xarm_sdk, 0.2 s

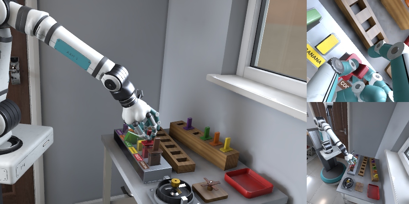R 576 77 139, 48 26 -84, 46 -89 -1, 9, tips 0 -11 148, 37 -12 147, 7 10 148, -8 10 147, 20 7 93. Base. Camera 627 -880 559, -5 95 -30, 99 7 8
arm.set_servo_cartesian([576.3, 76.5, 139.0, -179.0, -32.8, 26.6])
arm.set_gripper_position(46)
arm.move_thumb(0.0, -11.4, 147.5)
arm.move_index(37.1, -12.2, 146.9)
arm.move_middle(7.5, 10.1, 147.9)
arm.move_ring(-7.5, 10.4, 147.5)
arm.move_little(19.9, 6.5, 93.2)
base.move(0.0, 0.0, 0.0)

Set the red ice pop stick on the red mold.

arm.set_servo_cartesian([576.6, 76.7, 135.7, -179.0, -34.3, 26.6])
arm.set_gripper_position(0)
arm.move_thumb(0.0, -4.0, 143.1)
arm.move_index(37.6, -12.4, 147.0)
arm.move_middle(4.8, 5.1, 145.4)
arm.move_ring(-4.4, 5.1, 144.4)
arm.move_little(20.2, 6.4, 94.0)
